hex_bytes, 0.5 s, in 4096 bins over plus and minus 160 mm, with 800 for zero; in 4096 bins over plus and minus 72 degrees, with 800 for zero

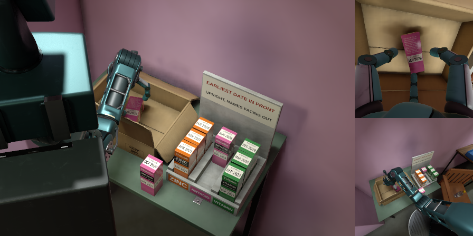R -121 1119 1040, 15 99 8, 61 -3 -79, 80, tips 0 -48 153, 42 24 152, -42 24 152. Camera 2002, 2 76 65, 100 -3 0

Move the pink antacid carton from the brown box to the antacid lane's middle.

9008327D987174349F760800800800800800800800800800
